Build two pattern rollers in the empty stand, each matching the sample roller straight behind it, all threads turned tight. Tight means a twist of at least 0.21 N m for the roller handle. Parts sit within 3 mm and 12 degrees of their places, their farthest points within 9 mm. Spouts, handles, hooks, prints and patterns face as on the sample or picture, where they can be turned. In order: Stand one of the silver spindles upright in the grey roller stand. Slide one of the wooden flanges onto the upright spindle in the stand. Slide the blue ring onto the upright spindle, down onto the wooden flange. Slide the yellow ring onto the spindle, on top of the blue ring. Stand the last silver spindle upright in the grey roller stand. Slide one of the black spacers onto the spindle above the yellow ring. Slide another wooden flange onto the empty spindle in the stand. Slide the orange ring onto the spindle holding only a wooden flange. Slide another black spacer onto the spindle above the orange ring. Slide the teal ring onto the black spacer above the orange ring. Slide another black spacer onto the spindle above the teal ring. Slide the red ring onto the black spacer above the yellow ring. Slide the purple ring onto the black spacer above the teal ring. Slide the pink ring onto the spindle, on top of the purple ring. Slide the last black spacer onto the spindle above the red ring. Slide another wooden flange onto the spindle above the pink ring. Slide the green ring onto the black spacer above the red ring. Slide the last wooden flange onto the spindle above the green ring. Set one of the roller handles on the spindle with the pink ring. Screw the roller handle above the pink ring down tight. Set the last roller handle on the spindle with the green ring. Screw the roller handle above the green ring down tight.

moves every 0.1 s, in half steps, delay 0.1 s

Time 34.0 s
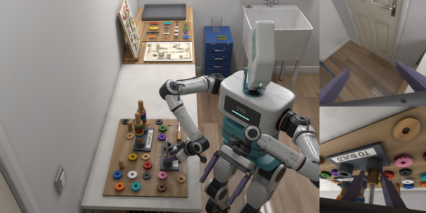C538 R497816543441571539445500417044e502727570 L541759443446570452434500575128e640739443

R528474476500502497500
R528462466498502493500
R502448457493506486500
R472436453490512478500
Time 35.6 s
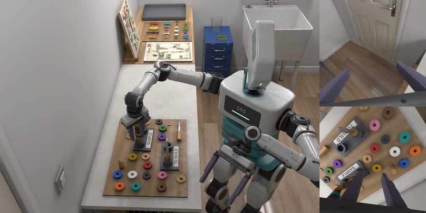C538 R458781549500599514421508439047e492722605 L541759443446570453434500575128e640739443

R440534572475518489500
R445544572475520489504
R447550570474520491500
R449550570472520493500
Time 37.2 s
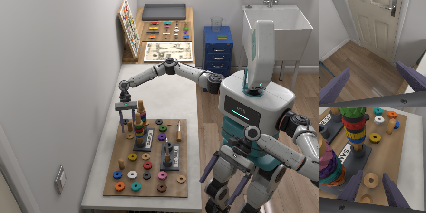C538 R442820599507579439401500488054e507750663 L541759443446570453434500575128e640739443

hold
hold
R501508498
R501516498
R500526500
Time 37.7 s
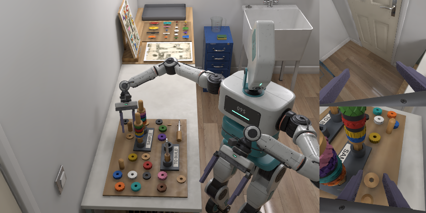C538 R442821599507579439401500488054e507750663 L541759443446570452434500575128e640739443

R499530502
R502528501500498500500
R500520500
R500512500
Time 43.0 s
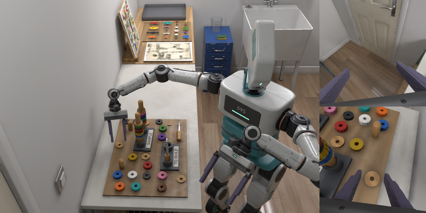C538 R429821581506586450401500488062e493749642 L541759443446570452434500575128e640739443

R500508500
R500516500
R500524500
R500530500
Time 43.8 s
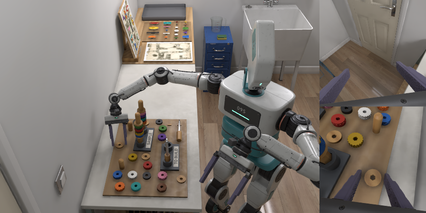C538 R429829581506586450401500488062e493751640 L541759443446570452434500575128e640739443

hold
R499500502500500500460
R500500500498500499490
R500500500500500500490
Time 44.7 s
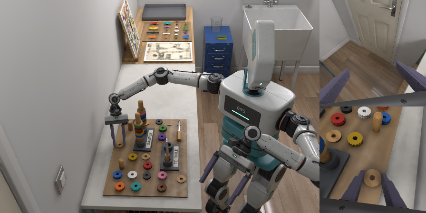C538 R429829581506586450401500488046e493751640 L541759443446570452434500575128e640739443

R501476498
R505454491500498500500
R508436481500496500500
R513420466500494500500
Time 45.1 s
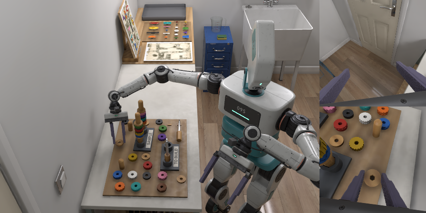C538 R429822579506586450401500487046e493750641 L541759443446570452434500575128e640739443

R518410457500494500500
R520408454501492498500e497466487
R519408453501492498500e495462478
R520408451500492500500
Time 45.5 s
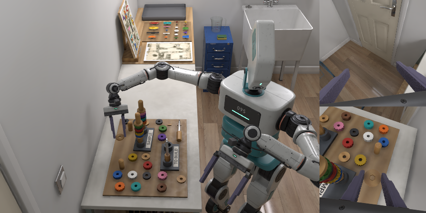C538 R434800569509587451402500482046e493741639 L541759443446570452434500575128e640739443

R523410454498492499500
R536416454498492499500
R551426451500492500500
R571448455500492500500
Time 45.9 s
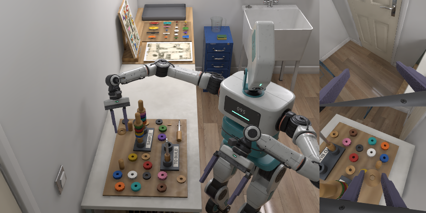C538 R440783560512587451403500477046e492736636 L541759443446570452434500575128e639739443

R587470461498492499500
R596488466498492499500
R601496470498492499500
R602500471500492497500e512496526
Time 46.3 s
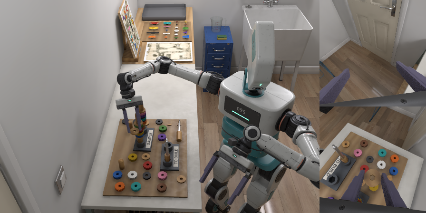C538 R459777552514587452404499471046e495735641 L541759443446570452434500575128e639739443

R602500471500492497500
R602500471500492497500
R598502473498492499500
R587500474498492499500
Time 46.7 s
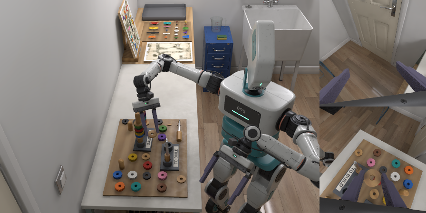C538 R482777546517587453406500466046e497734646 L541759443446570452434500575128e640739443

R576500478500494497500
R553500484500496497500
R532500490500496500500
R514500496
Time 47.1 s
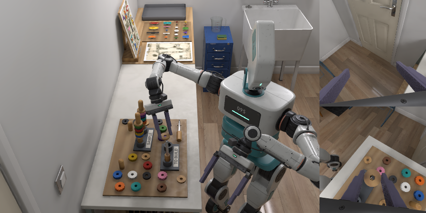C538 R496777542519587454407500462046e497734646 L541759443446570452434500575128e640739443

hold
R500500500
hold
R500502500
R500508500
R500518500
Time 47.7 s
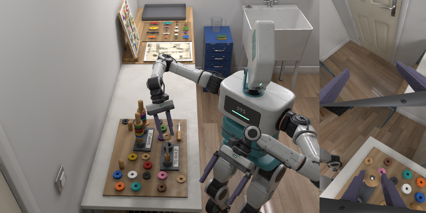C538 R497778541519587454408500462046e497734645 L541759443446570452434500575128e640739443

R500526500
R500530500
R500532500
R499536502
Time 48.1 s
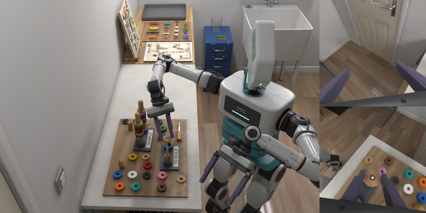C538 R497782541519586454408500462046e496736646 L541759443446570452434500575128e640739443

R500544500
R500556500e500508503
R500564500
R499568502
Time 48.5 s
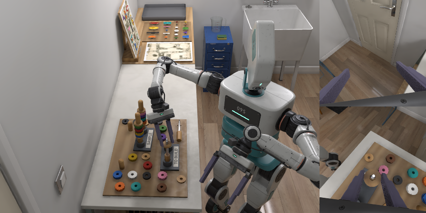C538 R497793541520587454408500461046e496738647 L541759443446570452434500575128e640739443

R500562503
R500548500
R500532500
R500522500
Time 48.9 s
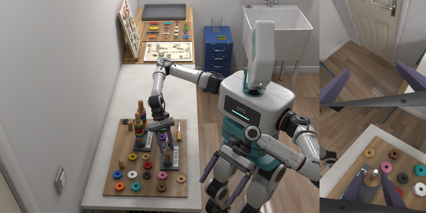C538 R497806541519586453408500462046e496741647 L541759443446570452434500575128e640739443

R500510500
hold
hold
R500500500500500500515
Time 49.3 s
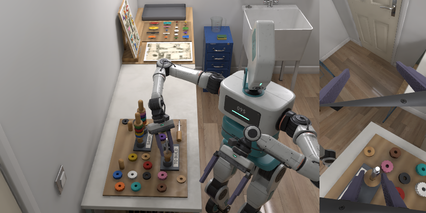C538 R497808541519586454408500462046e496742647 L541759443446570452434500575128e640739443

hold
hold
hold
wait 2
R500494500
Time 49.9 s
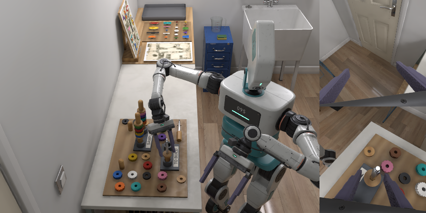C538 R497808541519586454408500462061e496742647 L541759443446570452434500575128e640739443

R500484500
R500464500
R502442501
R503420503
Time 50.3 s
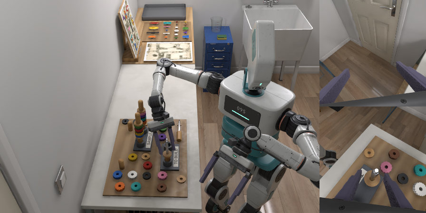C538 R497803542519586454408500462061e496741647 L541759443446570452434500575128e640739443

R504404501e504470501
R507396504
R510396506
R514404509
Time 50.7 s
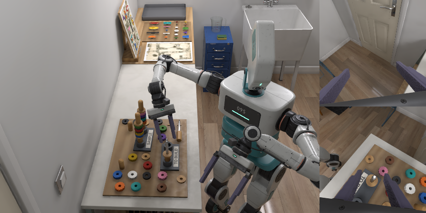C538 R499779543519586454408500462061e497735647 L541759443446570452434500575128e640739443

R515416510
R515436507
R510458503
R506478502
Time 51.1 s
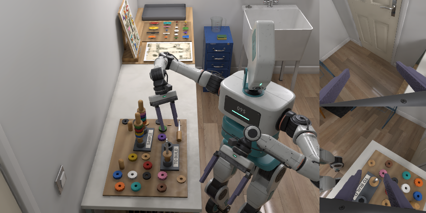C538 R501765544519586454408500462061e498731646 L541759443446570452434500575128e640739443

R503492503
hold
hold
hold
B500500494
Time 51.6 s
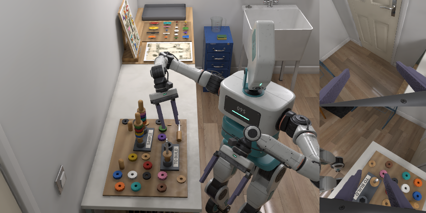C538 R502763545519586454408500462061e498730646 L541759443446570452434500575128e640739443

B500500484
B500500472
R497500503 L499500502 B500500462
R497500503500502500500 L499500502 B500500452
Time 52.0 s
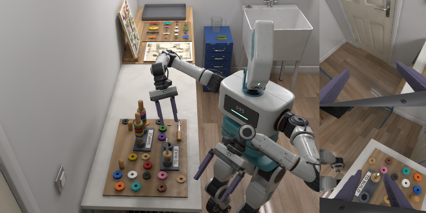C538 R500763551516587453405500467061e501731651 L533759448443570456439500579128e634739442

L499500502 B500500443
L499500502 B500500435
R502500501 L499500502 B500500430
B500500426
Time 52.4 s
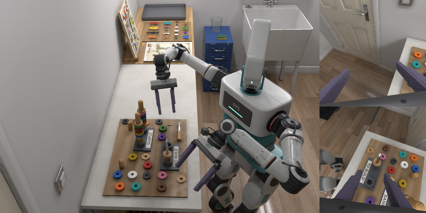C538 R498763573507586450401500486061e516731669 L511759465436570467454500589128e611739441

B500500424
L500498500 B500500423
B500500424
B500500426
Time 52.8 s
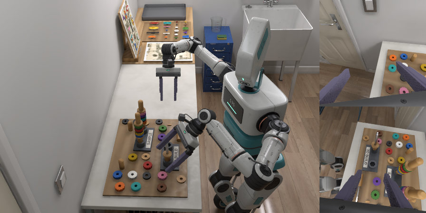C538 R502763603494586450401500512061e548731693 L486759495430570484478500598128e573739447

R500500500 L500500500 B500500431
B500500438
B500500445
L501500498 B500500454
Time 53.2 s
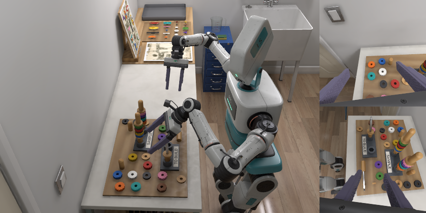C538 R509763622485586452404500529061e567731702 L474759519428570497496500600128e554739455

B500500464
R500500497 B500500475
L500500497 B500500486
L501500496
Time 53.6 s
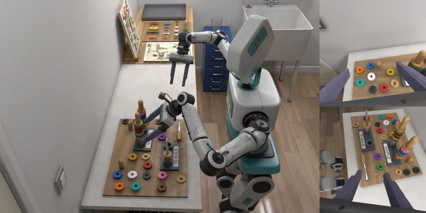C538 R514763632481586454408500539061e582731707 L470759533428570504506500600128e540739463

R498500499
hold
hold
hold
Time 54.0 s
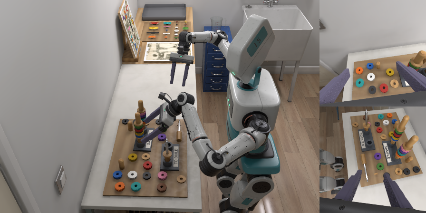C538 R514763632481587454408500539061e583731707 L470759532428570504506500600128e540739463

L496508499500504500500
L488518498500508497491
L477536496499514494500
L467550496498520493482
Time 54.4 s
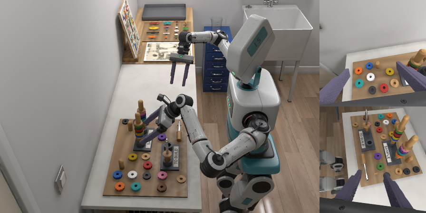C538 R514763632481586454408500539061e583731707 L467763532430571508512500599128e541742461

L458566494499526492500
L451576493499530492474
L448580493498532490500
L448580493495534491490
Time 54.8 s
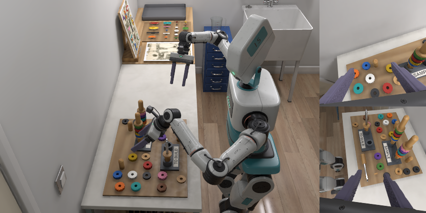C538 R514763632481587454408500539061e583731707 L457779531439576522533500594101e543749459

L447580495495534491500
L448582493496534492491
L448582493495534493500
L448580493492532494491
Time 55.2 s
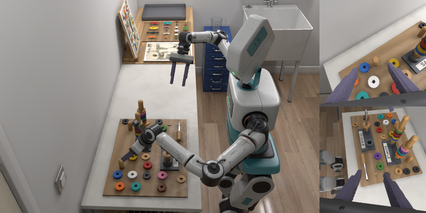C538 R514763632480587454408500539061e583731707 L447795529450580532554499584082e540754462

L450580495492532494500
L450578495492532494493
L454570493492528494500
L463556495493524496500
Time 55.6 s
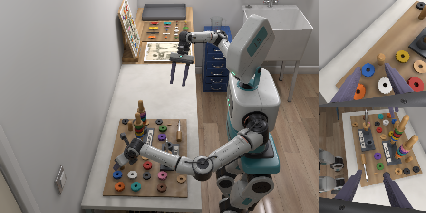C538 R514763632480587454408500539061e583731707 L435814528465585539574499567066e530760478

L474538497494516498500
L484522497496510499500
L491508498
L498502499499500502497
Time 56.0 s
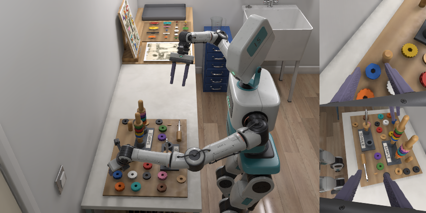C538 R514763632481587454408500539061e583731707 L431820527470587540580500560066e526761488

L498500499500500500497
hold
hold
hold
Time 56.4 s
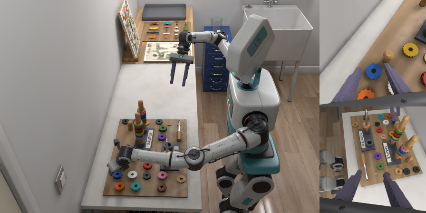C538 R514763632481587454408500539061e583731707 L431820527470587540580500560063e525761489

hold
L500508500
L502518501
L500530503
L499534502
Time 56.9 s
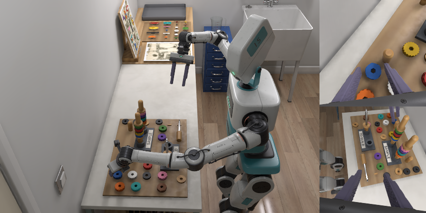C538 R514763632481587454408500539061e583731707 L431823527470587540580500560063e525761489

L499530502
L500522500500500500460
L500512500500500500460
L500506500500500500460
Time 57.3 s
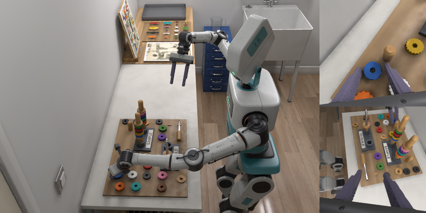C538 R514763632481587454408500539061e583731707 L431828527470587540580500560063e525764491

hold
L500502500500500500460
L500502500500500500490
L500502500500500500490
L500502500500500500490
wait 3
L500490500
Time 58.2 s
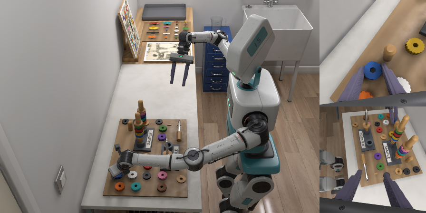C538 R514763632481586454408500539061e583731707 L431829527470587540580500560048e525764491

L503476500
L517454498
L538440498
L561432496
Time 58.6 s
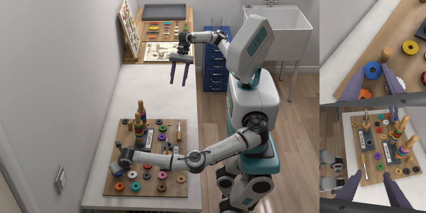C538 R514763632481586454408500539061e583731707 L435820527470587540580500560048e528762482

L576432496
L582430496
L583428497
L582428498
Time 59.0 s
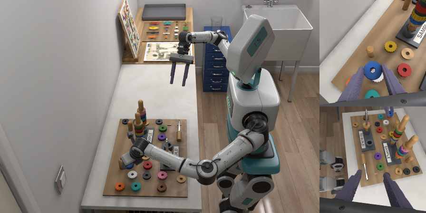C538 R514763632481586454408500539061e583731707 L450807526469587539580501561048e536759468

L581428497
L582428496e539466457
L583428497
L583432504
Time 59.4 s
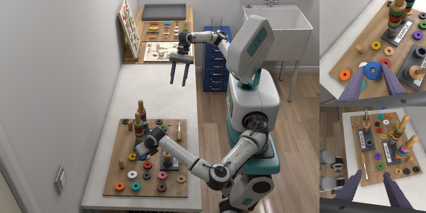C538 R514763632481587454408500539061e582731707 L470790526469587540580501560048e548751455

L582436514
L583448535
L580460554501502498500
L567478564
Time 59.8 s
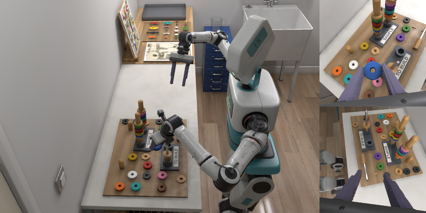C538 R514763632481587454408500539061e582731707 L486779531470587540580500560048e552748451

L551490564
L533498548
L520500529501502498500
L510500513
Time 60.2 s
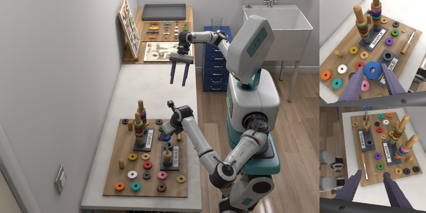C538 R514763632481587454408500539061e582731707 L495777542470587540580500560048e549746454

hold
hold
hold
L497510500
L500520500
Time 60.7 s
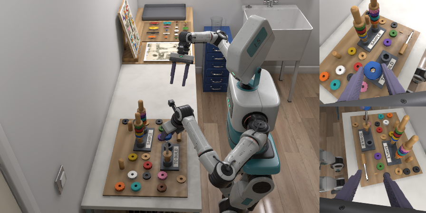C538 R514763632481587454408500539061e582731707 L496777543471587541580499559048e548746454

L500530500
L500534500
L500540500
L500546500
